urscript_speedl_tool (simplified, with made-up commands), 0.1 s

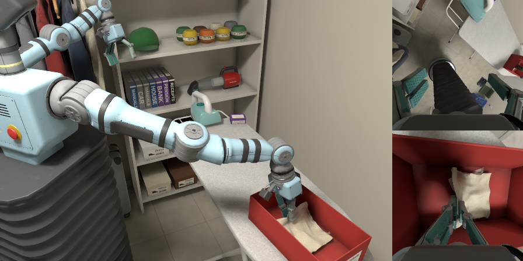R 263 684 630, 24 97 -9, 47 -19 -86, 2. L -318 388 1230, 28 94 -21, 80 -35 -48, 120. Camera 1624, -1 52 86, 100 3 0

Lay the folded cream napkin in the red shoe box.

right: speedl(in_tool([-0.019, -0.057, 0.041, 0.45, 0.11, 0.04]), a=5)
right: rq_move(255)
left: speedl(in_tool([0.000, 0.000, 0.000, 0.00, 0.00, 0.00]), a=5)
left: rq_move(0)
